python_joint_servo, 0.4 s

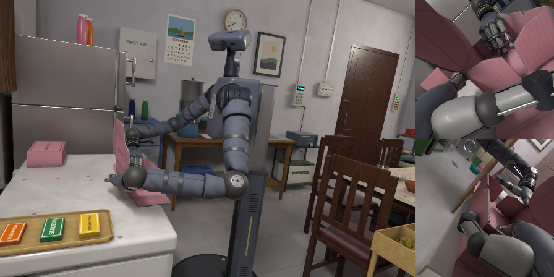R joints 44 31 -65 87 103 -58 -74, 444 -8 847, -4 30 -95, -25 92 30, 14, tips 74 75 74, 21 103 125, 0 107 125, -13 106 122, -32 102 104. L joints 0 38 0 95 92 -69 -72, 457 261 845, 16 -34 -93, -37 85 -37, 96, tips 122 -1 32, 26 -143 97, 4 -150 106, -18 -144 97, -39 -120 89. Torso joints 743. Base. Camera 313 1218 1281, -15 -97 -19, -99 13 10
right.servo_j([0.766, 0.546, -1.141, 1.524, 1.795, -1.015, -1.292])
right.gripper.move(0.014)
right.move_thumb(0.074, 0.075, 0.074)
right.move_index(0.021, 0.103, 0.125)
right.move_middle(0.000, 0.107, 0.125)
right.move_ring(-0.013, 0.106, 0.122)
right.move_little(-0.032, 0.102, 0.104)
left.servo_j([0.003, 0.656, -0.002, 1.654, 1.612, -1.208, -1.260])
left.gripper.move(0.096)
left.move_thumb(0.122, -0.001, 0.032)
left.move_index(0.026, -0.143, 0.097)
left.move_middle(0.004, -0.150, 0.106)
left.move_ring(-0.018, -0.144, 0.097)
left.move_little(-0.039, -0.120, 0.089)
torso.move(0.743)
base.move(0.000, 0.000, 0.000)

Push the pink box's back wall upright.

right.servo_j([0.739, 0.506, -1.108, 1.407, 1.896, -1.087, -1.416])
right.gripper.move(0.000)
right.move_thumb(0.070, 0.083, 0.074)
right.move_index(0.021, 0.102, 0.125)
right.move_middle(0.007, 0.106, 0.125)
right.move_ring(-0.012, 0.107, 0.122)
right.move_little(-0.032, 0.103, 0.103)
left.servo_j([0.008, 0.656, -0.004, 1.649, 1.621, -1.218, -1.270])
left.move_thumb(0.122, -0.001, 0.031)
left.move_index(0.027, -0.143, 0.097)
left.move_middle(0.004, -0.153, 0.102)
left.move_little(-0.040, -0.120, 0.087)
